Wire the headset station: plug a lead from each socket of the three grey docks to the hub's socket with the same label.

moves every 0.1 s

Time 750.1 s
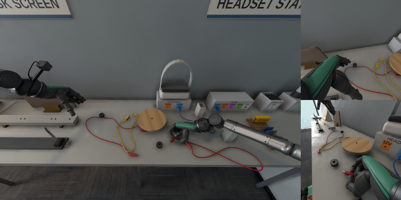C541 R529631323456582463435499576001t518534605i519557607m507544573r490540565l479539558e613567260 L419588339548587489518478404096t515512623i521394624m504394625r487393622l472396602e372538241 E500535

R499501499t500506497i501494497m500500497r500500497
R500498498t500508497i501492497m500500497r500500497l501501498
R500491498m500500497l501501498
R500481499t501508497m500500497r500500497l501501498
R500476500t501505498i501494497m500500497l500500498
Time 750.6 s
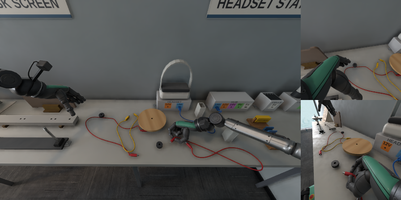C541 R528628322456581462434500575000t517535606i518557608m507544568r490540561l479540555e613566259 L419588339548587489518478404096t515512623i521394624m504394625r487393622l472396602e372538241 E500535

R500479501t501502499i501497498m500500497r500501497l500500498
R500486500t500501499m500501498l500501498
R500493500m500501500r500502500l500501500
Ri500498499m500500502l500500501
Rl500499502
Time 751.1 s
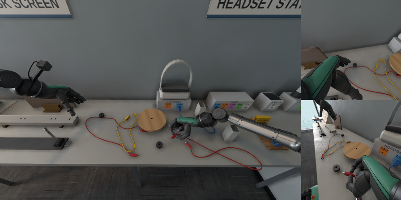C541 R528622323456581462435500576001t518534606i519556608m507545566r490541559l478541553e615563259 L419588339548587489518478404096t515512623i521394624m504394625r487393622l472396602e372538241 E500535

hold
hold
R500499501499502500500 L508503493
R500499503498505499500 L516506486
R500498505496509498500m500500501r500500501 L527511476
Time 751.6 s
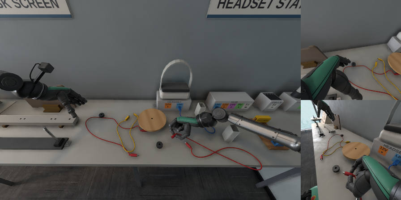C541 R528622323455581462436501577001t518534606i518557608m507544567r490542559l478540554e615563259 L421588338548587489518478404096t515512623i521394624m504394625r487393622l472396602e372538239 E500535

R499497507494513497500e502491503 L534514470
R499497509493516497500 L539516466
R499496510493517496500 L539516466
R500497510492518496500 L539516467500500500500
R499496510492518497500 L538515468
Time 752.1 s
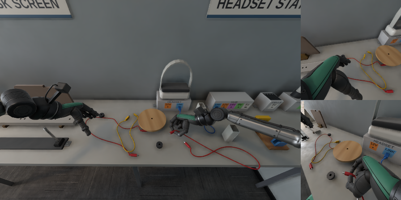C541 R528620328450579465460514590001t517534606i518557608m507544568r490542560l478540554e615559261 L440596321548587489518478404096t515512623i521394624m504394625r487393622l472396602e371538234 E500535

R499497510492518498500 L531512473
R499497509492517498500 L523509480
R499498508491517498500 L512504490
R499497509491518499500 L505502496
R500497509491518500500
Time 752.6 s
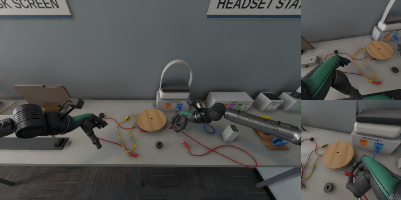C541 R527619333442576471489529595001t517534606i518557608m507544568r490542560l478540554e615558263 L451600312548587489518478404096t515512623i521394624m504394625r487393622l472396602e371539235 E500535

R500497508492518500500
R500498507491517500500
R500498507491517501500
R500497508491518501500e498498506
R499498507492518501500
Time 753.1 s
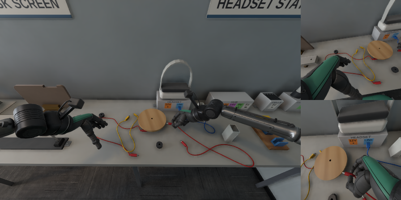C541 R527618337433571479517543589001t517534606i518557608m507544568r490542560l478540554e613558265 L451600312548587489518478404096t515512623i521394624m504394625r487393622l472396602e371539235 E500535

R499497507492517502500
R500498507492517503500
R500498507492518503500
R499498507492518504500
R499497507493517504500
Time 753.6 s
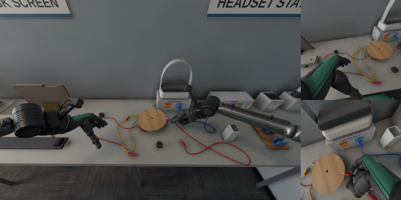C541 R526616341425566491540555573001t517534606i518557608m507544568r490542560l478540554e612558267 L451600312548587489518478404096t515512623i521394624m504394625r487393622l472396602e371539235 E500535

R500498507493517505500
R500498506493518505500
R500498506493518506500
R499498506494517506500
R499498507494517506500
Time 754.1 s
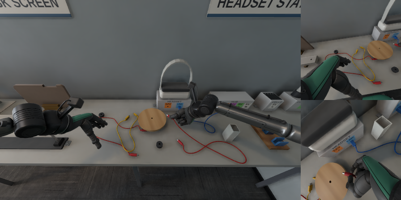C541 R526615345419558508553567552001t517534606i518557608m507544568r490542560l478540554e611560267 L451600312548587489518478404096t515512623i521394624m504394625r487393622l472396602e371539235 E500535

R499498507495518506500e497500503
R499498507495518506500
R499498507495518507500
R499498507495517507500
R499498507496517508500
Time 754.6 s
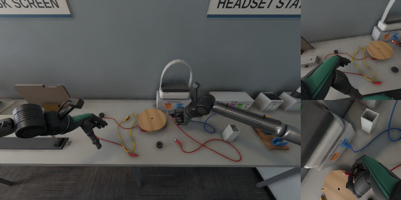C541 R525614350418550529557577528001t517534606i518557608m507544568r490542560l478540554e609562269 L451600312548587489518478404096t515512623i521394624m504394625r487393622l472396602e371539235 E500535

R498497507497518508500
R498497508498518508500
R498497508498517508500
R498499508498517508500
R497499509498516507500e492515500
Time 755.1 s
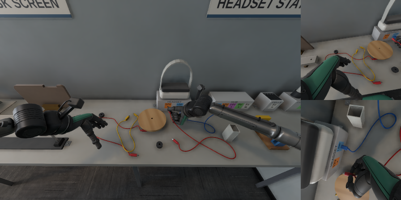C541 R525612355424540551551586508001t517534606i518557608m507544568r490542560l478540554e607565269 L451600312548587489518478404096t515512623i521394624m504394625r487393622l472396602e371539235 E500535

R498505508498514506500e488526496
R498510508499510505500e485532492
R500517507500506503500e485529491
R500520506e486523493
R500518504e490517495
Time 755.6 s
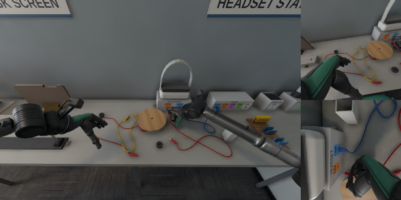C541 R524618359430536561545589499001t517534606i518557608m507544568r490542560l478540554e601578266 L451600312548587489518478404096t515512623i521394624m504394625r487393622l472396602e371539235 E500535

R500512503e493511496
R500506501e496506498
hold
hold
R500499500
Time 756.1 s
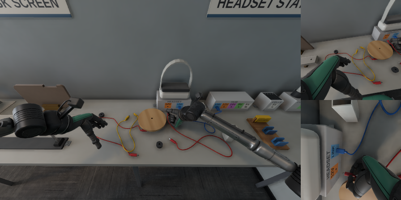C541 R524621359430536562545589500001t517534606i518557608m507544568r490542560l478540554e599581265 L451600312548587489518478404096t515512623i521394624m504394625r487393622l472396602e371539235 E500535

hold
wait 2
R501499502499500500500
R501500505499501500500e495504501
R502500509498501500500e491507502
R503501510498502500500e490507503
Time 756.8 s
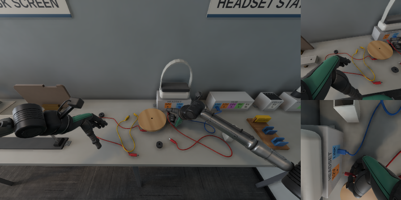C541 R525622361430537561545589498001t517534606i518557608m507544568r490542560l478540554e597582265 L451600312548587489518478404096t515512623i521394624m504394625r487393622l472396602e371539235 E500535

R503499510e491505503
R502500506499501500500e493505501
R501499503
hold
hold
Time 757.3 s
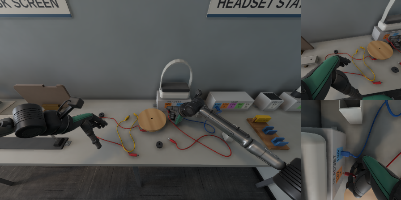C541 R526621364431538562545589496001t517534606i518557608m507544568r490542560l478540554e594584266 L451600312548587489518478404096t515512623i521394624m504394625r487393622l472396602e371539235 E500535

hold
hold
hold
hold
R501500502499501500500
R501501504
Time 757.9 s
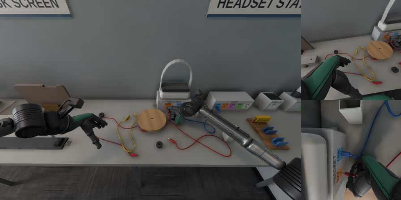C541 R526622364431538562545589495001t517534606i518557608m507544568r490542560l478540554e594584266 L451600312548587489518478404096t515512623i521394624m504394625r487393622l472396602e371539235 E500535

R500500505
R500500505
R499499506
R499499506t501503499i501496498
R499499507t501506498i501494497m500500499r500500499
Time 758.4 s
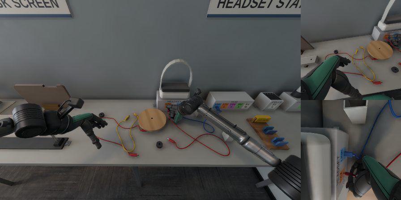C541 R526622367432539562545589494001t517535606i519557608m507544568r490542560l478540554e592584268 L451600312548587489518478404096t515512623i521394624m504394625r487393622l472396602e371539235 E500535

R499499508t501509496i502491495m500500498r500500498l501501499
R499498509t502511495i502489494m500500497r500501497l501501498
R499498510t502513494i502487493
R499498510t503514492i503486491m500501498r500501498l500501498
R499498510t503516492i503484490m500501498
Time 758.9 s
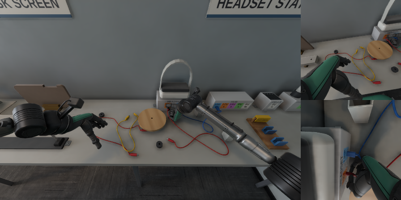C541 R525622370432539562545589494000t516536605i521557608m507544565r490543557l479541552e590584270 L451600312548587489518478404096t515512623i521394624m504394625r487393622l472396602e371539235 E500535

Rt503516492i501483489
Rr499500499l500500499
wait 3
R499499507
R499499505
R500499503
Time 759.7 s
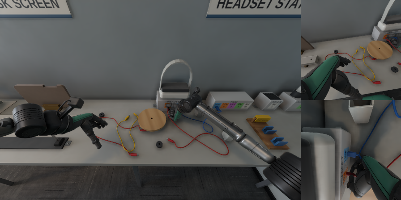C541 R526622370432539563545589494000t515536605i519557608m507545563r489543556l478542551e590584270 L451600312548587489518478404096t515512623i521394624m504394625r487393622l472396602e371539235 E500535

R500499500
R500499499
R500499498
hold
hold
Rt504516491i504482488
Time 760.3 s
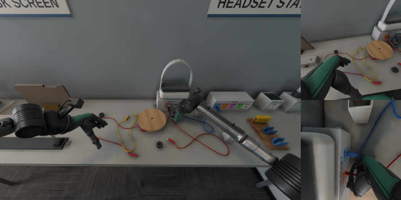C541 R526621369432538562545589494000t516536606i519557609m507545563r489543556l478542551e591584269 L451600312548587489518478404096t515512623i521394624m504394625r487393622l472396602e371539235 E500535

hold
hold
Rt502513493i503486491m500500499r500501499
Rt502508496i502490494
hold
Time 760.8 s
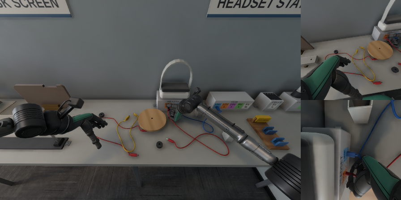C541 R526621369432538562545589494000t517536606i518557609m507545562r490543556l478542551e591584269 L451600312548587489518478404096t515512623i521394624m504394625r487393622l472396602e371539235 E500535

hold
hold
hold
hold
hold
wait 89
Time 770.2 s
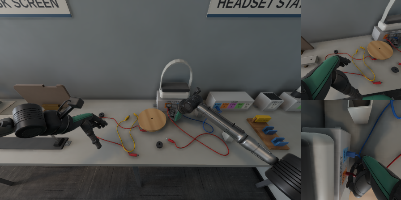C541 R526621369432538562545589494000t517536606i518557609m507545562r490543555l478542551e591584269 L451600312548587489518478404096t515512623i521394624m504394625r487393622l472396602e371539235 E500535

hold
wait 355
Rt501508496
Rt501506497i501494495m500500502r500499502l500499501
Rt500499501i500501498m500498507r501496503l501497503
Rt500493500i499508498m500499507r500498508l501498507
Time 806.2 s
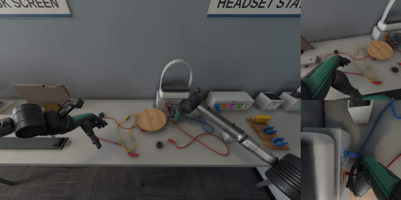C541 R526621369432538562545589494000t517536606i518557608m507544565r490542557l478540552e591584269 L451600312548587489518478404096t515512623i521394624m504394625r487393622l472396602e371539235 E500535

Rt500492501i499509499m500498508r500499508l501499507
Rt500492501i499509500m499500505r500500506
Rt500497500i499506500m499500505r500500502
Rr500500502l500500501
Rr500500501
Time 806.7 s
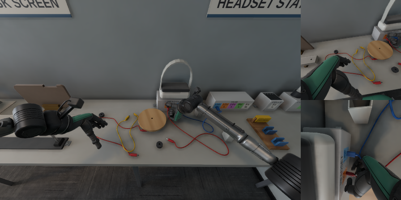C541 R526621369432539562545589494013t517527606i517568607m506543575r490540566l478539559e591584269 L451600312548587489518478404096t515512623i521394624m504394625r487393622l472396602e371539235 E500535

Ri500501501
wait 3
R503499497i500499500
R506498493
R509496486
R510493479
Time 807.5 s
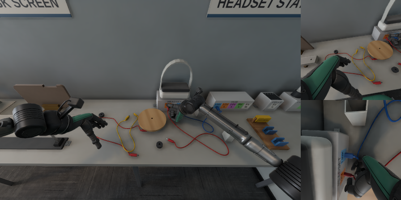C541 R528621366432539562545589494013t517527606i517567608m506543575r490540566l478539559e594584267 L451600312548587489518478404096t515512623i521394624m504394625r487393622l472396602e371539235 E500535

R509487474i500499500e517500481
R507481471e512505479
R504474472500499499500e506509479
R502470474500498498500e501511483
R501475478500495495500e501505490
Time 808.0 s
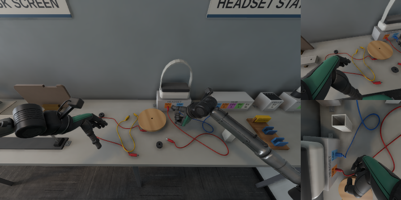C541 R531611353432539562547588495013t517527606i517567608m506543575r490540566l478539559e599586257 L451600312548587489518478404096t515512623i521394624m504394625r487393622l472396602e371539235 E500535

R501486480500491492500
R501495483500488489500
R501500484500486487500
R501502485501486486500
R501502486502486487500
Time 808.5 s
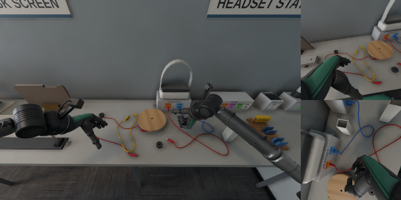C541 R531608343430553548562578506013t517527606i517567608m506543575r490540566l478539559e602584257 L451600312548587489518478404096t515512623i521394624m504394625r487393622l472396602e371539235 E500535

R501503486503485487500
R501502487503485487500
R501502488504486487500
R501502488504486487500
R501503487505486487500
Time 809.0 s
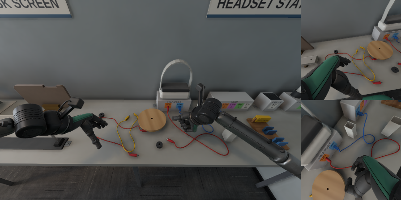C541 R532610336433566534574561527013t517527606i517567608m506543575r490540566l478539559e606580256 L451600312548587489518478404096t515512623i521394624m504394625r487393622l472396602e371539235 E500535

R500503487506485487500
R500502487507485488500
R501502487507486488500
R500503486507486489500
R500503487508486489500
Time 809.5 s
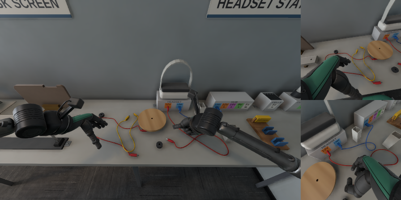C541 R532612329441576527576540552013t517527606i517567608m506543575r490540566l478539559e609577254 L451600312548587489518478404096t515512623i521394624m504394625r487393622l472396602e371539235 E500535

R500503486508486490500e511490493
R501503485509486490500
R501503485510486490500
R501503484510486491500
R501504484510486491500
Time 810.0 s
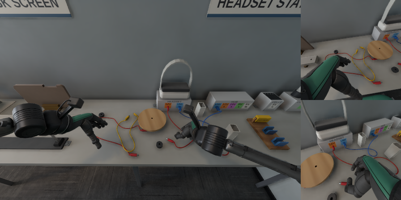C541 R533613323449582526567519572013t517527606i517567608m506543575r490540566l478539559e615572248 L451600312548587489518478404096t515512623i521394624m504394625r487393622l472396602e371539235 E500535

R501505483510486492500
R501510485509488493500
R501516488507491495500
R500519493504495498500
R500518498
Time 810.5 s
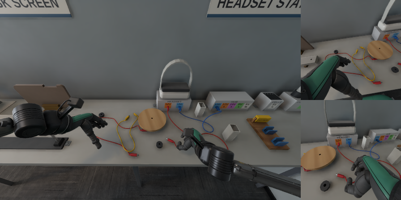C541 R534619316453584528552500586013t517527606i517567608m506543575r490540566l478539559e618569242 L451600312548587489518478404096t515512623i521394624m504394625r487393622l472396602e371539235 E500535

R500512500
R500506500500500500500
hold
R500499500
hold
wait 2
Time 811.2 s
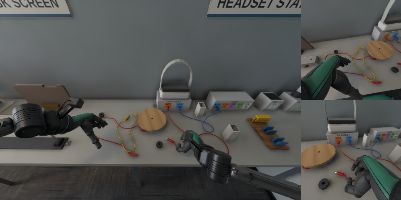C541 R534622316453584528551500586013t517527606i517567608m506543575r490540566l478539559e618570241 L451600312548587489518478404096t515512623i521394624m504394625r487393622l472396602e371539235 E500535

R497501502
R493503505
R487506510500499500500
R483509513
R484512512
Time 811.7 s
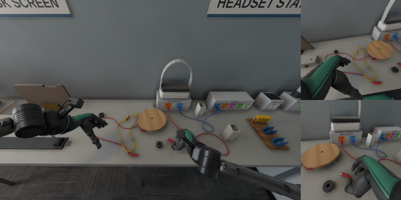C541 R528625320453584527550500586013t517527606i517567608m506543575r490540566l478539559e614576244 L451600312548587489518478404096t515512623i521394624m504394625r487393622l472396602e371539235 E500535

R488513508500499500500e488512509
R494513504e493506505
R498513502e496504501
R500511500e497503499
R501507499
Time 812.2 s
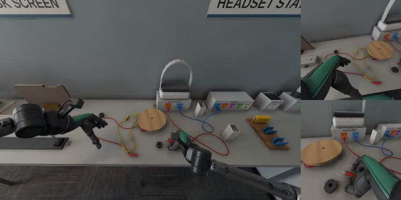C541 R526631322453584527550500587013t517527606i517567608m506543575r490540566l478539559e610580246 L451600312548587489518478404096t515512623i521394624m504394625r487393622l472396602e371539235 E500535

R500503499
hold
hold
Rt500505500i500495500
R500503500
Ri500495500
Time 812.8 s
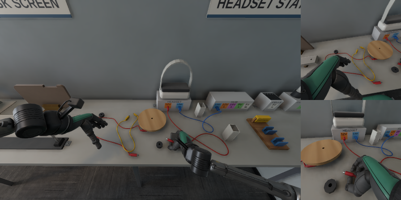C541 R526632322453584528550499587007t517531606i518563608m506543575r490540566l478539559e610580247 L451600312548587489518478404096t515512623i521394624m504394625r487393622l472396602e371539235 E500535

Ri500495500
Rt500501500i500495500
Rt500502500
Rt500503500
Rt500503500
